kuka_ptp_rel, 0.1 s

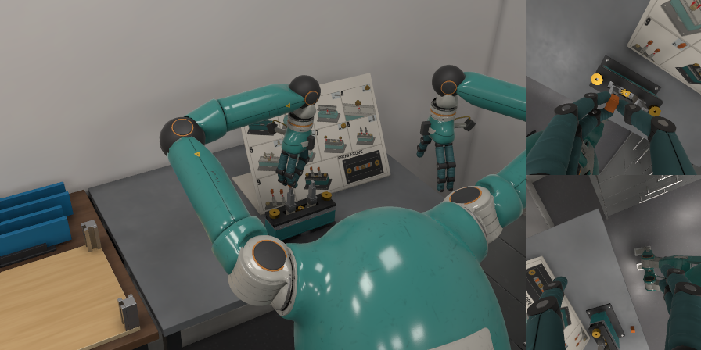R joints 101 109 -38 131 124 -103 -114, 336 -313 188, -1 0 -100, -98 18 1, 126, tips 0 -75 146, 12 74 147, -12 74 147. L joints 138 46 -76 100 -67 99 29, 434 17 175, 0 9 -100, 54 -84 -8, 4, tips 0 12 145, 12 -11 147, -12 -7 146. Torso joints 345. Base. Camera -696 543 1060, 76 -30 -57, -37 -93 0

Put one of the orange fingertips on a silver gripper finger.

L: PTP_REL {A1 -0.29, A2 -0.09, A3 -0.07, A4 0.03, A5 0.14, A6 0.02, A7 -0.13}
L: GRIP(0.0)
